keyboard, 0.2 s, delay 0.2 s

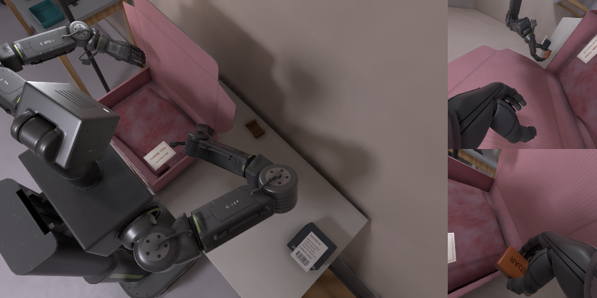R -27 999 467, 0 100 0, 19 0 98, 41, tips 12 8 104, 18 62 105, 3 61 106, -10 61 103, -23 57 92. L -270 908 730, 47 85 23, -83 34 44, 40, tips 13 -13 104, 18 -65 105, 3 -66 105, -10 -66 102, -23 -67 92. Base. Camera 1140, 5 92 40, 100 -6 0

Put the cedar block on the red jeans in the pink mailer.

R> a19 f18 w17 q2 x14
